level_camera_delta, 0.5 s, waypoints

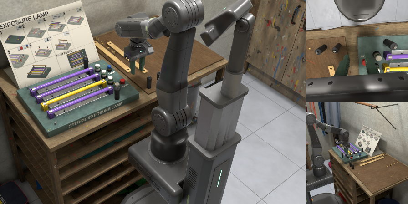R -18 991 1354, -1 100 -1, -78 -1 -63, 36. Base. Camera 1135, 3 65 76, 100 -5 0

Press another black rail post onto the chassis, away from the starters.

R597513586501500499500 B500500500
